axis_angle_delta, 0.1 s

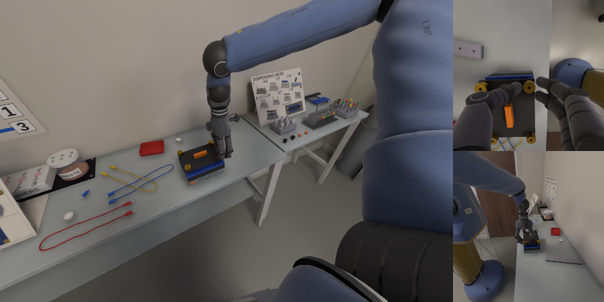R 624 -221 125, 0 0 -100, -100 -1 0, 25, tips 0 -24 177, 15 23 178, -15 23 178. Base. Camera 133 -39 591, 69 -29 -66, -39 -92 0

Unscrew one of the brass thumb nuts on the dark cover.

position: 0.0 -0.1 0.0; rotation: -0.02 -0.01 -1.00 23.5; gripper: 2.5; thumb: 0.0 0.0 0.0; index: 0.0 0.1 0.0; middle: 0.0 0.0 0.0
base: 0.0 0.0 0.0
